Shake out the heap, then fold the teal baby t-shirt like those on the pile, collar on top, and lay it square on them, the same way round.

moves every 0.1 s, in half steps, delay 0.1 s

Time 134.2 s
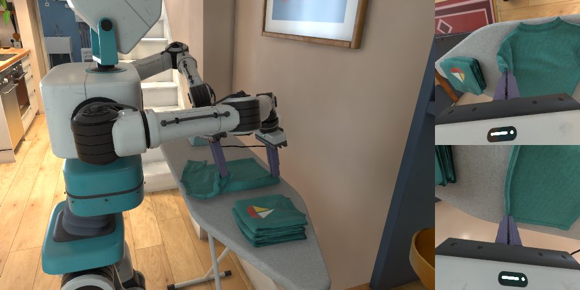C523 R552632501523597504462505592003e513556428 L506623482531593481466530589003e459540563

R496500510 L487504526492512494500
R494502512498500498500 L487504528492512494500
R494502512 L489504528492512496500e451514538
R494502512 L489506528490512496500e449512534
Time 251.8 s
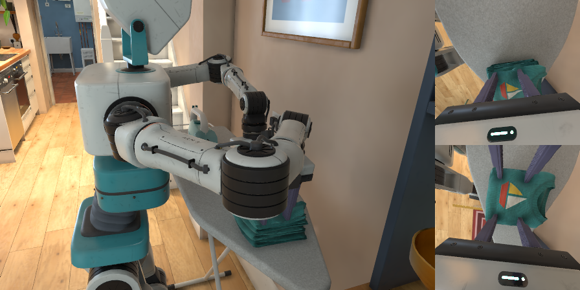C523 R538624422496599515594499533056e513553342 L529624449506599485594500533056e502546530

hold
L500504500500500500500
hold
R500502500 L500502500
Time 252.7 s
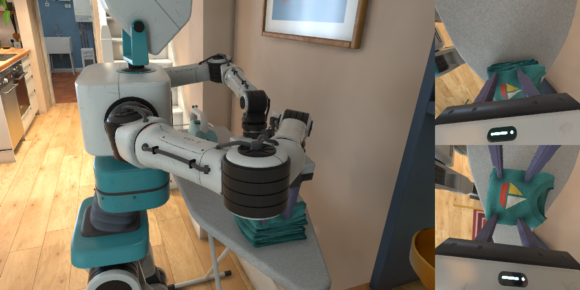C523 R538623421495599514594500533056e513552342 L529622449505599485594500533056e502546530

R498478500 L500480500
R498476498 L500478500502502502500
R500474498 L500476500
R500474498 L498474500500500500500
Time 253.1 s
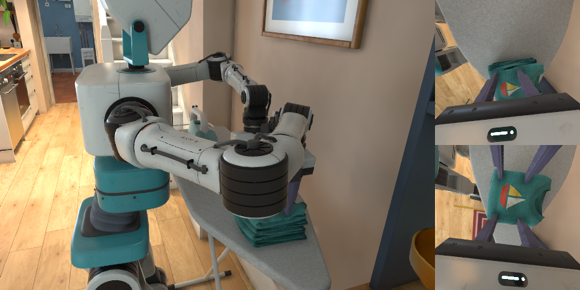C523 R538617421495599515594499533056e512551341 L528617449504599486595501532056e502544529

R498472496 L494470502
R496468494 L494468504
R496468494 L494468504
R496470494 L492470502
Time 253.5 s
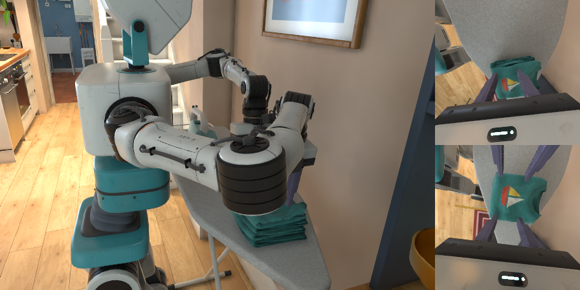C523 R537611420495599515594499533056e511550341 L528611449505599485595500533056e501540531

R498476494 L494476502e494482504
R498484494 L496482502
R498490496 L496490500
hold
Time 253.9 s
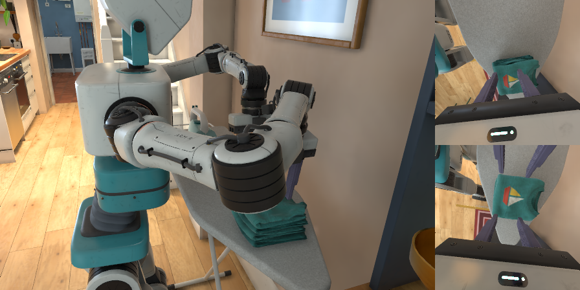C523 R537606419495599515595499533056e510549340 L526606450504599485595501533056e500538531

hold
hold
R500498500 L498500504
R500496498 L494498510
R498494498 L491494516
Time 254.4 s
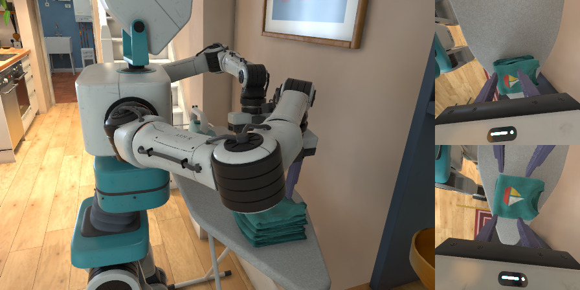C523 R537606419495599515594499533056e510548340 L526606450504599486595501533056e500537532

R496490496 L487490522
R494486494498500500500 L481488531502500500500
R494484492 L477486537
R492482492 L473484543502500502500
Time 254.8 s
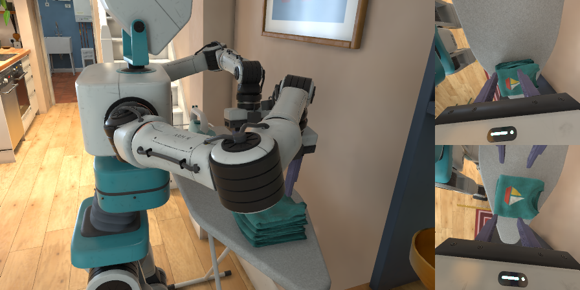C523 R536603418495599515595500533056e509548340 L522604456505599486595500533056e497536539

R492480492498498500500 L470482547
R492478492 L468480549502500502500e473482545
R492476492498500500500 L466478553
R492474488 L464478555502500502500
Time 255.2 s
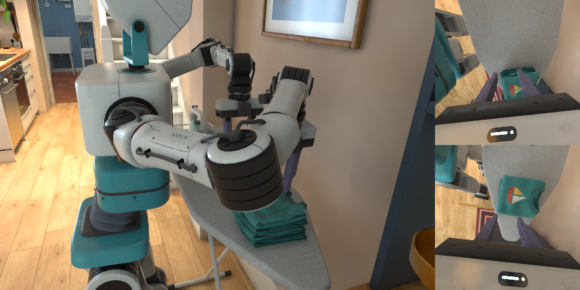C523 R534599416495599514594500533056e508547339 L516599467504599487594500533056e492533549

R492474490498500500500e494486498 L464478557504500502500
R490476490 L464478557
R490476490498500500500 L464478557
R492476488498500500500 L466478555502500502500
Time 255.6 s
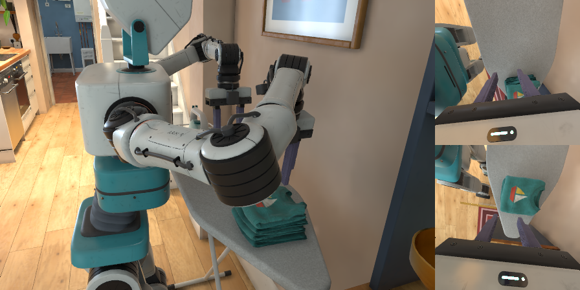C523 R532593414496599513594500533056e507544338 L508595479504599489594500533056e483532561

R492476488498500500500 L466480553504500502500
R492478490498500500500 L468482551e457492537
R492478492 L470482549
R494480494498500500500 L471482543502500502500
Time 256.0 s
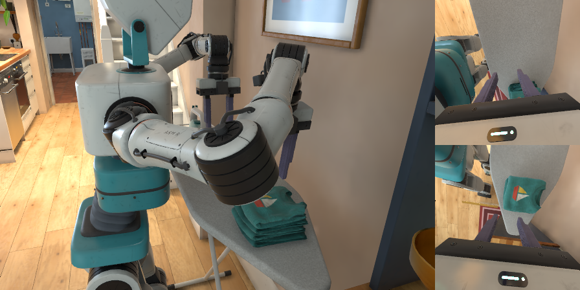C523 R530588411496599511594500533056e506543337 L500590491503599490594500533056e474531570

R494484494498500500500 L475486539
R496486494 L481488533
R496488494498500500500 L483490527502500500500
R496492496 L487492518
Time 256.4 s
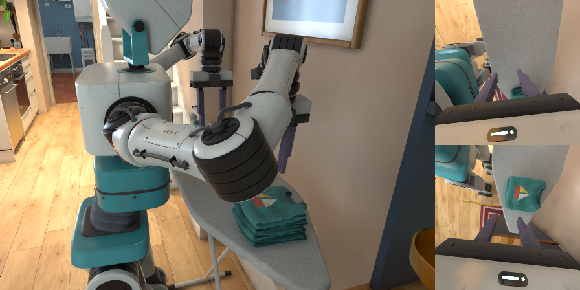C523 R529584410496599510594500533056e505542338 L495587499503600491594500533056e467532575

R498496498 L494496510
L498498504502500502500
hold
hold
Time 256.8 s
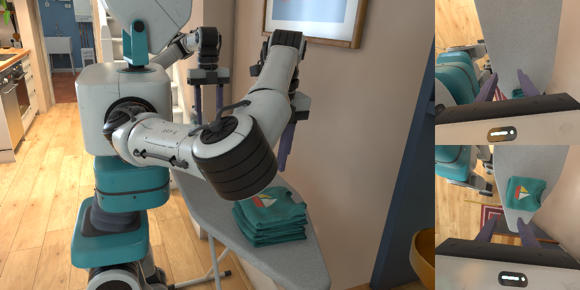C523 R528583410496599510594501533056e505542338 L494586501503600492594500533056e466532576

hold
hold
hold
hold
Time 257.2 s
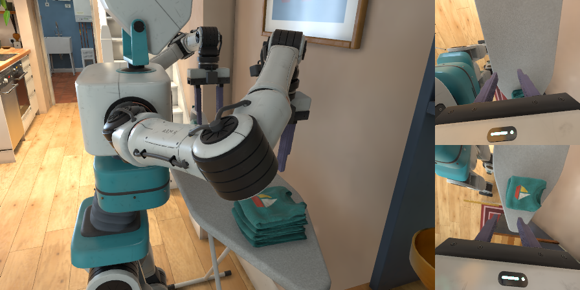C523 R528583410496599510594501533056e505542338 L494586501503600492594500533056e466532576

hold
hold
hold
hold
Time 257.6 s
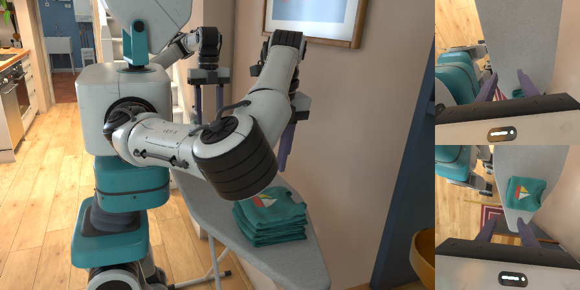C523 R528583410496599510594501533056e505542338 L494586501503600492594500533056e466532576

done
